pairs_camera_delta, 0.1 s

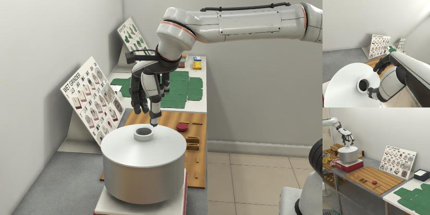R -38 15 1037, -1 91 41, -43 -38 82, 63, tips 21 24 176, 33 109 178, 9 109 178, -14 57 93, -30 55 85. Base. Camera 1541, 1 -91 -41

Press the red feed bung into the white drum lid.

position x=+12 y=-12 z=+48 rotation rx=-0.1 ry=-2.4 rz=-0.6 grip=+1 thumb thumb_x=-1 thumb_y=+0 thumb_z=+0 index index_x=+0 index_y=+0 index_z=+0 middle middle_x=+0 middle_y=+0 middle_z=+0 ring ring_x=+0 ring_y=+0 ring_z=+0 little little_x=+0 little_y=+0 little_z=+0 | base forward=+0 left=+0 turn_left=+0.0
